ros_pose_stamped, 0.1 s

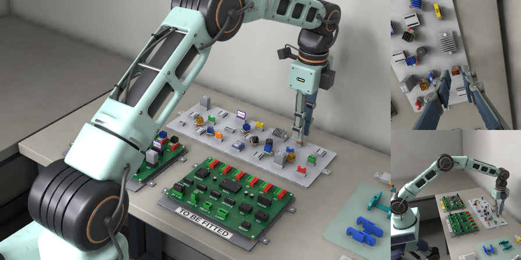R 661 -29 46, 0 0 -100, 100 5 0, 23. Base. Camera -336 -493 749, 66 51 -55, 63 -78 3
pose: {position: {x: 0.6608, y: -0.0291, z: 0.0465}, orientation: {x: 0.689, y: 0.725, z: -0.002, w: 0.001}}
gripper: {position: 0.0228}
base: {forward: 0.0000, left: 0.0000, turn_left: 0.000}

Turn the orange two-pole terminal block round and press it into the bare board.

pose: {position: {x: 0.6602, y: -0.0298, z: 0.0356}, orientation: {x: 0.689, y: 0.725, z: -0.002, w: 0.001}}
base: {forward: 0.0001, left: -0.0002, turn_left: 0.000}
